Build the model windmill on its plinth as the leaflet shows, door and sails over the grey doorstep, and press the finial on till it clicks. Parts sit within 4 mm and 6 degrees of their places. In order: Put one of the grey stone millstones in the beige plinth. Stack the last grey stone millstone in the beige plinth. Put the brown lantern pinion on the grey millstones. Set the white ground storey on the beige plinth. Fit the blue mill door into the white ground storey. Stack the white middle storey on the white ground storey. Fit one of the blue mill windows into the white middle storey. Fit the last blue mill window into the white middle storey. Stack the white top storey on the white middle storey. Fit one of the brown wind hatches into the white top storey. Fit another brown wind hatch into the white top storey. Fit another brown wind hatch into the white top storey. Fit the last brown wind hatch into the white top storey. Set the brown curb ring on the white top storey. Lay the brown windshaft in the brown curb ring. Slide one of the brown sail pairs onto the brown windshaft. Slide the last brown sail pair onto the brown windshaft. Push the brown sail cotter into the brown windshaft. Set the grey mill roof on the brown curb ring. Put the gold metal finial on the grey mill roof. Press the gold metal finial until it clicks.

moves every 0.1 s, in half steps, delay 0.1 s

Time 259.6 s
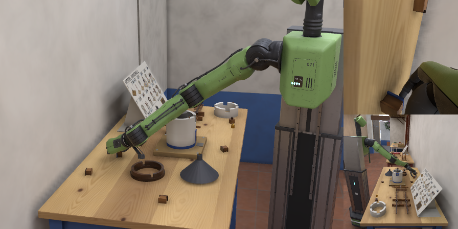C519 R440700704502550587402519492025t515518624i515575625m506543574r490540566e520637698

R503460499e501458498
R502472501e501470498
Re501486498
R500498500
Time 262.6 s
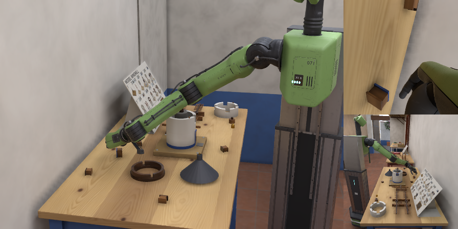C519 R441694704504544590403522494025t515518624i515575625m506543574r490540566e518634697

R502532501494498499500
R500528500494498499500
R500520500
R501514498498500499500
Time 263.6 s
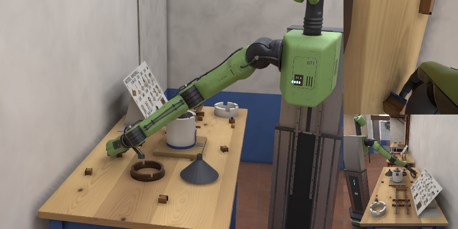C519 R441702704504549587404525491025t515518624i515575625m506543574r490540566e520637695

Rt500505500i500496500
hold
Rt500505500
Rt500505500i500496500
Rt500504500
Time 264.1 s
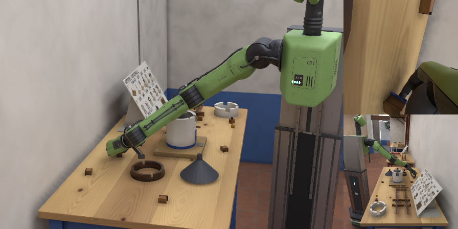C519 R441702704504549587404525491019t515523624i515571625m506543574r490540566e520637695

Rt500504500i500496500
Rt500504500i500496500
Rt500505500i500496500
Rt500505500i500496500
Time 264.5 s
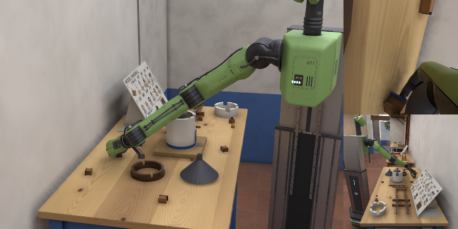C519 R441702704504549587404525491012t515528625i515567625m506543574r490540566e520637695

Rt500503499i500497499
Rt501507498i501493498m500500498r500500498
Rt501511497i502489497m500500497r500500497
Rm500500497
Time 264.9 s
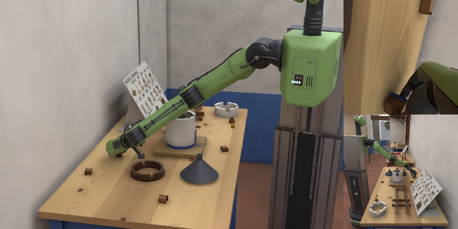C519 R441702704504549587404525491010t515529624i515566625m506543573r490540565e520637695

Rt501511497m500500497r500500497
Ri501489497m500500497r500500497
Rm500500497
Rm500500497r500500497
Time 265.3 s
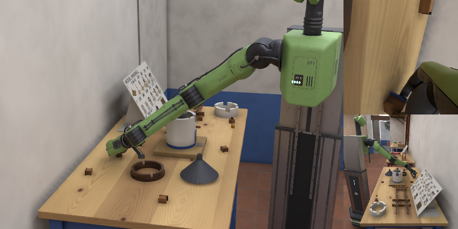C519 R441702704504549587403524491009t515530624i515566625m506543569r490540560e520637695

R500496500
R500484500m500500497r500501497e501484503
R500470500e501470503
R502466501m500500497e502466501
R503476499m500501498r500501499e502476501
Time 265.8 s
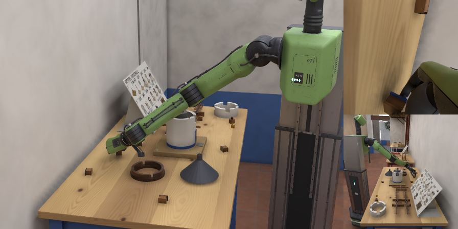C519 R441699704504549587403524491009t515530624i515566625m507544565r490541557e520634695

hold
hold
Rm500501499r499501499
hold
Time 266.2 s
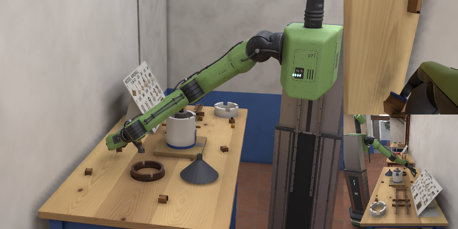C519 R441696704504549587404525491010t515530624i515566625m507544563r490542556e520631695

R500498500
R500502500
R500512500e499512502
R500520500e501522503
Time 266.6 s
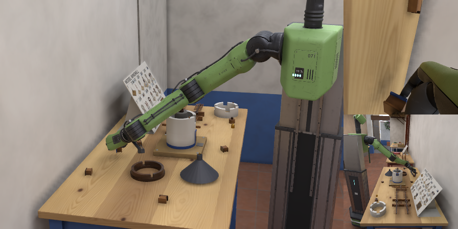C519 R441697704504549587404525491010t515530624i515566625m507545563r489543555e520631695

R500518500e499520502
hold
hold
hold
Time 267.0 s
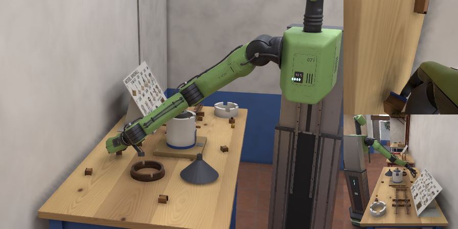C519 R441700704504549587403525491010t515530624i515566625m507545563r489543555e520635695

hold
hold
R500494500500502504500
R500488500499504506500
R500486500499504506500
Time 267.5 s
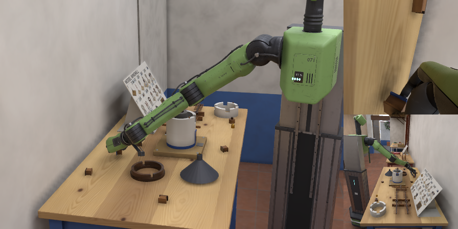C519 R441699704504549587403523491010t515530624i515566625m507545563r489543555e520634696

R500488500500502504500
hold
hold
hold
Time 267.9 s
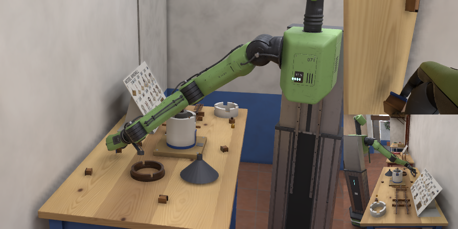C519 R441697704504550587402520493010t515530624i515566625m507545563r489543555e520633697

hold
R500500500499500502500
R500510500e500510500
R500522500e500524500
R500530500e498532499
R500524500e498526499
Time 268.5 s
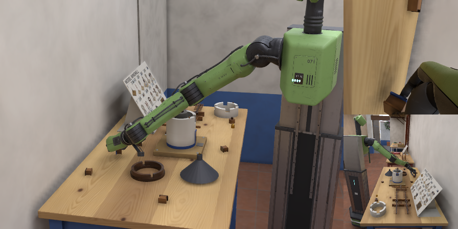C519 R441699704503550586402519493010t515530624i515566625m507545563r489543555e520635697

hold
hold
hold
hold
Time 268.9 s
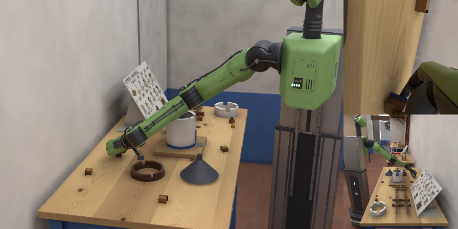C519 R441702704503550587402519493010t515530624i515566625m507545563r489543555e520638697

Rt501509498i502490498
Rt500504499i501496499
Rt500499500i500501500
Rt500498500i499502500
Rt500497500i499503500
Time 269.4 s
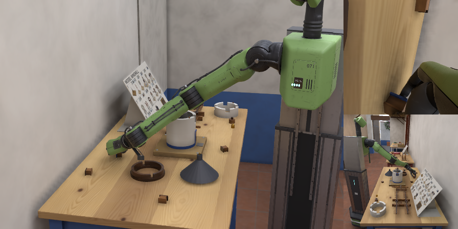C519 R441702704503550587402519493011t515530624i515567625m507545563r489543555e520638697

Rt500496500i500504500
Rt500491500i500507500m500499504r500499503
Ri500505500m500499506r500499505
Rt500494500i500503500r501499505
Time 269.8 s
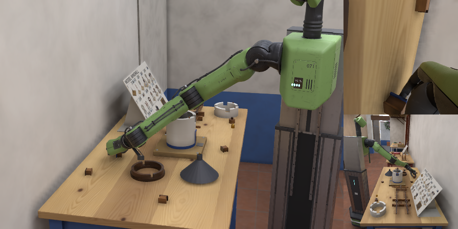C519 R441702704504550587402519493019t515525624i515572625m507545563r489542556e520638697

Rm500500506r501499506
Rm500500505r500499505
Rm500499505r500499504
hold
